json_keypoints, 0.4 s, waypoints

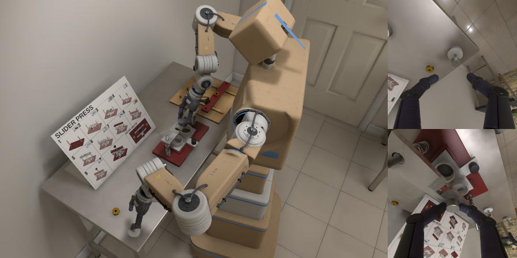R 334 17 134, 35 24 -90, -57 82 0, 21, tips 0 -18 145, 0 19 146. L 367 488 97, 37 20 -91, -49 87 0, 56, tips 0 37 146, 0 -36 147. Base. Camera 3 922 1200, 19 -62 -76, -96 -29 0
{"right": {"points": [292.4, -12.5, 242.6, 346.0, 0.0, 134.0, 322.8, 33.6, 134.1], "thumb": [0.0, -18.1, 145.3], "index": [0.0, 19.3, 145.9]}, "left": {"points": [323.2, 463.8, 205.8, 348.6, 521.4, 96.8, 385.8, 455.0, 96.9], "thumb": [0.0, 37.0, 146.2], "index": [0.0, -35.7, 146.9]}, "base": [0.0, 0.0, 0.000]}

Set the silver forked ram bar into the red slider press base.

{"right": {"points": [292.0, -13.0, 233.0, 341.5, 5.7, 124.4, 326.8, 26.9, 124.5], "thumb": [0.0, 6.0, 134.2], "index": [0.0, -16.7, 126.0]}, "left": {"points": [323.0, 463.8, 205.8, 348.5, 521.4, 96.8, 385.6, 455.2, 96.9], "thumb": [0.0, 37.7, 146.5], "index": [0.0, -36.0, 146.9]}}
